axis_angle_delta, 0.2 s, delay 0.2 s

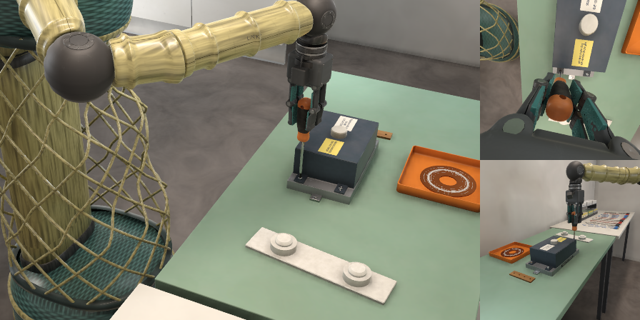R 735 -153 1011, 0 0 -100, 98 -18 0, 31. Camera 1088 -1362 1701, -32 78 -54, 92 40 3

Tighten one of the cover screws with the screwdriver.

position: 0.0 -0.1 0.3; rotation: 0.01 0.00 1.00 13.4; gripper: 2.1
